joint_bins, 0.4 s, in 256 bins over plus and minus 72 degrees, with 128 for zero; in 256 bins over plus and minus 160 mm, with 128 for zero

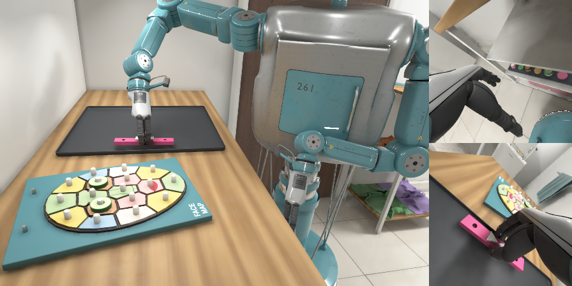R joints 71 116 -95 120 118 -25 -50, 311 -466 835, 0 0 -100, 88 48 0, 22, tips 15 26 124, 23 63 125, 6 63 125. L joints 16 10 -75 109 -20 -93 73, 267 -21 654, -14 0 -99, -99 0 14, 96, tips 15 12 123, 21 -106 124, 4 -106 125. Torso joints 240. Base. Camera 975 -53 1181, -87 -26 -42, -31 95 6

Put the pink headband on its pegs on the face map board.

104 118 165 126 84 129 206 20 128 128 128 128 128 128 128 128 128 128 128 128 128 128 128 128 255 128 128 128 128 128 128 128 128 128 128 128 128 128
